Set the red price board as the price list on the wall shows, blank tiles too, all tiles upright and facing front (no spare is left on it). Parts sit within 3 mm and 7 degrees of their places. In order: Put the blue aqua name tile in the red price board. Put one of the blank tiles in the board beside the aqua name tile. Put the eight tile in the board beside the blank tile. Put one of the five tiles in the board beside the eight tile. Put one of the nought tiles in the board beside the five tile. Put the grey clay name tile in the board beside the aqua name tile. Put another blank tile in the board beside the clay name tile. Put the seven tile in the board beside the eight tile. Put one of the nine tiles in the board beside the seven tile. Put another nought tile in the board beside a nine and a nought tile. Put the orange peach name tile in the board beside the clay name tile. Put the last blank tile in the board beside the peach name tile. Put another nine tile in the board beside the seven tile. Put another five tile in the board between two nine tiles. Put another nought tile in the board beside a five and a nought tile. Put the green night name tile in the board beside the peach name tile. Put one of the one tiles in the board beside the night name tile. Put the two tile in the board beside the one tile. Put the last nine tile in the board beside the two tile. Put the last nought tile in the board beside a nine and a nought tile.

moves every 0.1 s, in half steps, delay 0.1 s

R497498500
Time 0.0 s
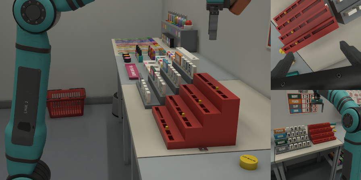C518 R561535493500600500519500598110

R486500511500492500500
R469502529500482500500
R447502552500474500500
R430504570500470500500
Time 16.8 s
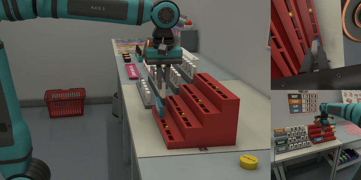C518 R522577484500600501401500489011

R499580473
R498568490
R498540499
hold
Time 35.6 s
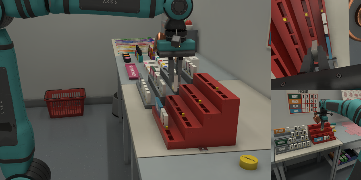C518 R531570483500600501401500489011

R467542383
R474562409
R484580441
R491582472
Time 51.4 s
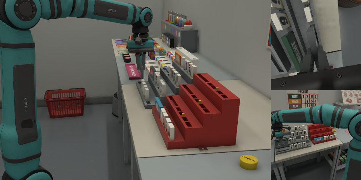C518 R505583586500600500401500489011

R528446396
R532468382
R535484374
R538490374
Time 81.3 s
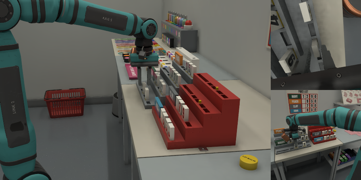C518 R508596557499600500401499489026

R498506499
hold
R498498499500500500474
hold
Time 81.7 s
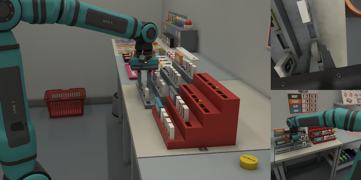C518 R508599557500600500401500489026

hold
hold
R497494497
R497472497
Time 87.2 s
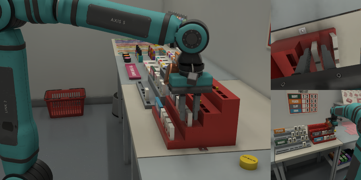C518 R538588451500600500401500489026

R501434521
R502420548
R504422581
R508436604
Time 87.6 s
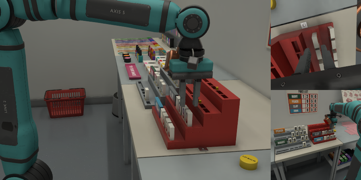C518 R538577456500600500401500489026

R508452620
R507466627
R508474630
R509480631
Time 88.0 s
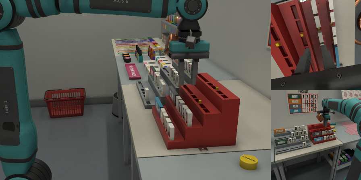C518 R540568477500600499401500489026

R509486634
R509490634
R509492634
R508494633
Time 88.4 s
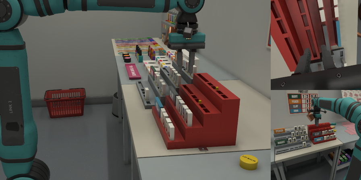C518 R541566501500600499401500489026

R508492633
R508494633
R511494633
R511494633
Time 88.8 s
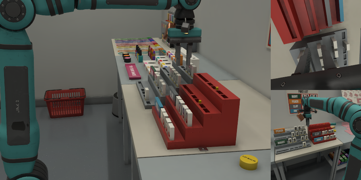C518 R543565525500600499401500489026

R511494633
R508494633
R508494633
R508494633
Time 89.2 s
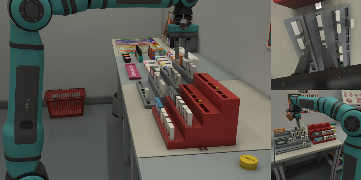C518 R545564548500600499401500489026

R509496631
R509498631
R509498628
R507500622
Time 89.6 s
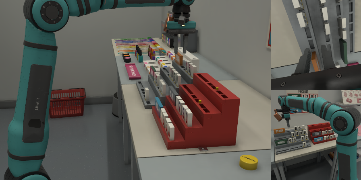C518 R547564572500600499401500489026

R506502603
R505508579
R502508551
hold
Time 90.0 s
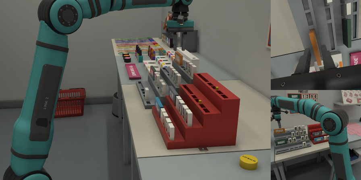C518 R548565590500600499401500489026

hold
hold
R498498499
hold
R498510499
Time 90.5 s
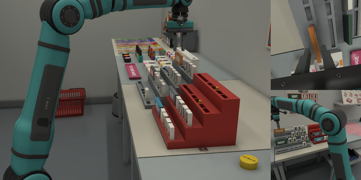C518 R548566592500600500401500489026

R498534499
R498548499
R497546497
R497528497
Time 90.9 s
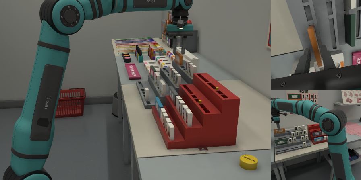C518 R548571592500600500401500489026

hold
hold
hold
R497496500500500500474
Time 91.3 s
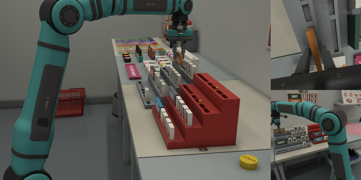C518 R548575592500600500401500489026

hold
hold
hold
R497484497
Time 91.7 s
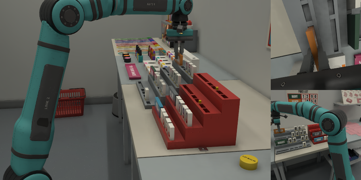C518 R548575592500600500401500489011

R498458496
R497432482
R496414458
R494420425
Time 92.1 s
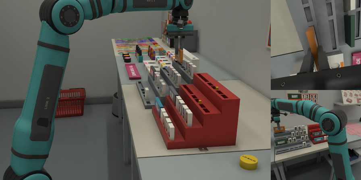C518 R548567591500600500401500489011

R492438396
R492464377
R492486370
R492500367
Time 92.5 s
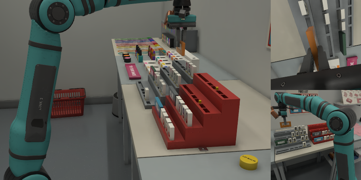C518 R547558572499600500401500489011

R492508367
R491514366
R489518367
R491520369
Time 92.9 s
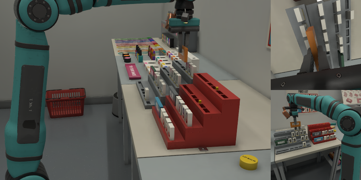C518 R547560549499600500401499489011

R491520369
R492522367
R492522367
R493524373
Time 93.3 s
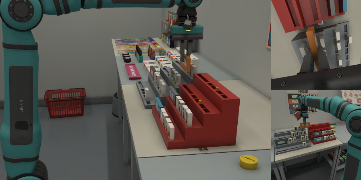C518 R546564526499600500401500489011

R492524380
R492526398
R495526424
R495522452
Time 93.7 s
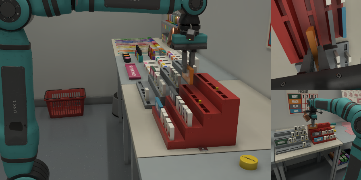C518 R545569505500600500401500489011

R498512477
hold
hold
hold
R499510502
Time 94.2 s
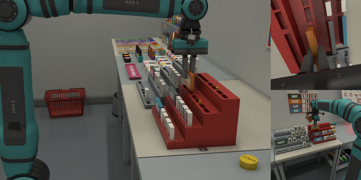C518 R545571501500600500401500489011

R499524502
R499532502
R497528500
R498516499
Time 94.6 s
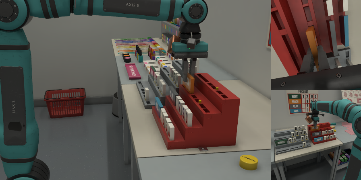C518 R545575501499600500401499489011

R498506499
hold
hold
R496498499501500498515
hold
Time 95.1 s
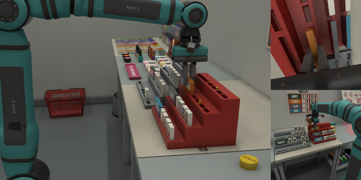C518 R545578501500600500401500489011

hold
hold
R500494500
R500472500
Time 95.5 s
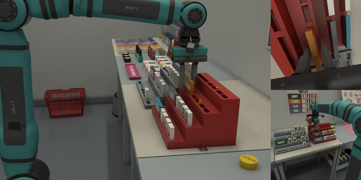C518 R544578501500600500401500489026

R500446503
R505428525
R515426551
R527446584
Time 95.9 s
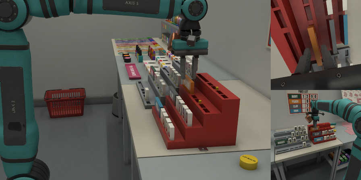C518 R545570503500600500401500489026

R533468605
R536488614
R534498607
R526506586500500500500
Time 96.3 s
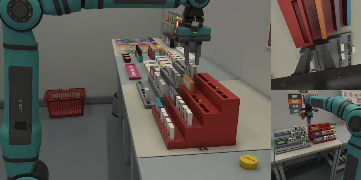C518 R551563520500600500401500489026

R518512561
R509512533
hold
hold
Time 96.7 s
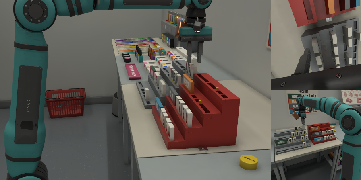C518 R555565532500600499401500489026

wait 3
R497498497
hold
hold
R497496497
hold
hold
R497522497
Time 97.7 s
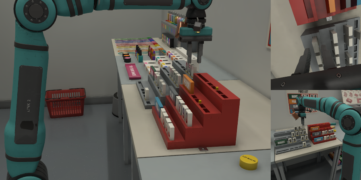C518 R555566532500600500401500489026

R497544497
R497552497
R498538499
R498520499
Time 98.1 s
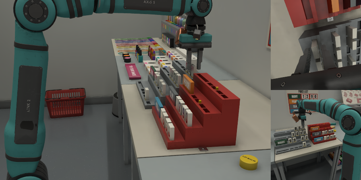C518 R555573532500600500401500489026

hold
hold
R497496497500500500474
hold
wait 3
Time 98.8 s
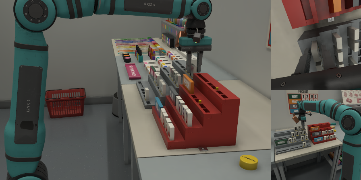C518 R555575532500600500401500489026

hold
hold
hold
R498494499
R498474499
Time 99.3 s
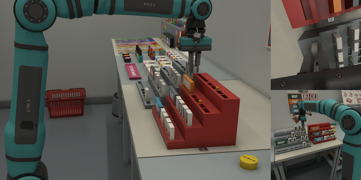C518 R555574532500600500401500489011

R497448495
R493430471
R487426440
R484436409
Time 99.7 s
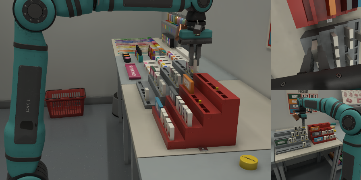C518 R554566530500600500401500489011

R479446390
R479456383
R478460381
R476466380
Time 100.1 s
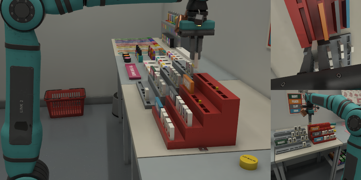C518 R551557511500600500401500489011

R478478379
R478500381
R480528391
R485562421
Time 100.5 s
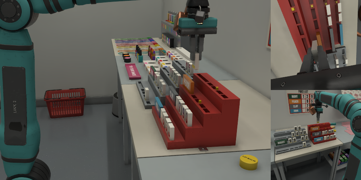C518 R548554490500600500401500489011

R490582456
R495582483
R498566496
R498538499
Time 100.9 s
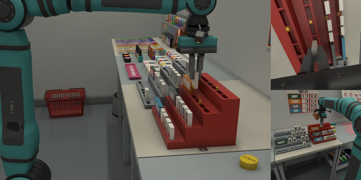C518 R547568482500600500401500489011

hold
hold
hold
R498510499
R498522499
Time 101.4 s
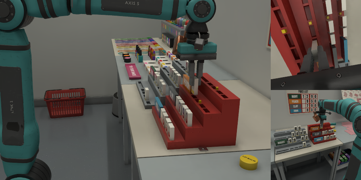C518 R547572482500600500401500489011

R498532499
R497528500
R497518500
hold
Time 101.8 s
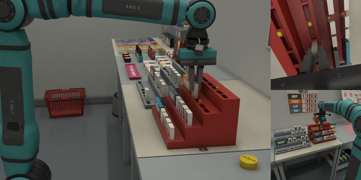C518 R547576482500600500401500489011

hold
hold
R498498499500500500515
hold
hold
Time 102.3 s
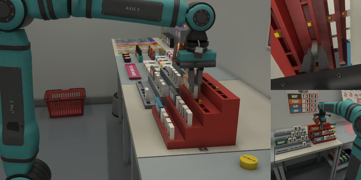C518 R547578482500600500401500489017

hold
R497484500
R497458500
R493436515
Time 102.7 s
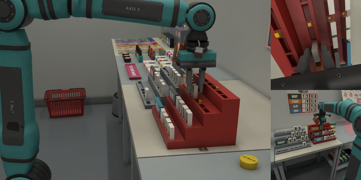C518 R547577482500600500401500489026

R484428541
R474444577
R467470604
R461496621
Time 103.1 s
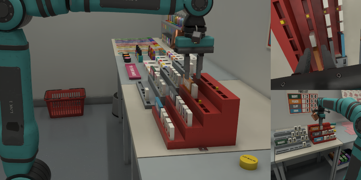C518 R545566488500600500401500489026

R460514625
R459522626
R459526626
R459528626
